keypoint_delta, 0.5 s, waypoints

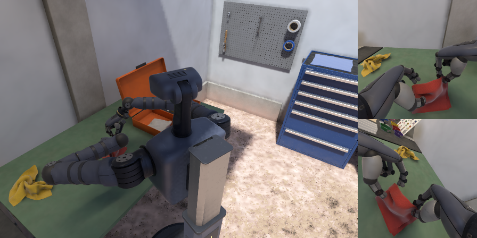R -379 895 1088, -1 100 -9, -98 -3 -21, 1, tips 15 34 126, 24 49 125, 7 51 126, -10 43 56, -22 42 51. L -374 894 999, 0 83 55, 99 6 -9, 43, tips 15 -18 124, 23 -76 125, 7 -76 125, -10 -41 66, -22 -39 60. Base. Camera 1803, 0 58 82, 100 -1 0

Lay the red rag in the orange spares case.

R500500500t501515496i498494498m499494497r500500500l501499501 L466506500555477500542511500t500504500i500497500m500496500r500500500l501500500 B500500500
